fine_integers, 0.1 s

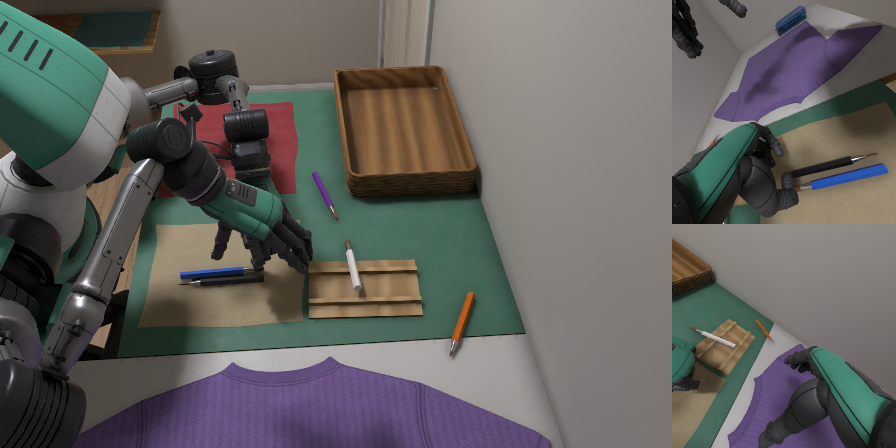R 473 -153 234, 0 0 -100, 100 0 0, 96, tips 15 -12 123, 21 106 124, 4 106 125, -13 107 122, -28 104 102. L 432 13 60, -9 -2 -100, -35 94 2, 14, tips 17 -27 107, 17 -67 108, 7 -43 74, -10 -41 66, -21 -39 60. Base. Camera 589 -859 937, -1 74 -68, 100 2 0
47301,-15291,23417,-22208,-22209,12,9600,1493,-1201,12307,2112,10563,12425,394,10631,12533,-1256,10666,12163,-2815,10435,10224,43152,1299,5963,5491,-29997,24,1388,1737,-2656,10657,1708,-6749,10831,653,-4340,7378,-995,-4054,6575,-2122,-3880,5974,0,0,0

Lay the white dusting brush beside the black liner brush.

47303,-15304,23425,-22206,-22214,10,9600,1492,-1200,12307,2112,10562,12425,393,10631,12533,-1256,10666,12164,-2815,10434,10224,45301,1320,6021,8116,-29501,35,1419,1667,-2619,10658,1698,-6753,10825,654,-4367,7359,-999,-4064,6587,-2094,-3871,5967,0,0,0
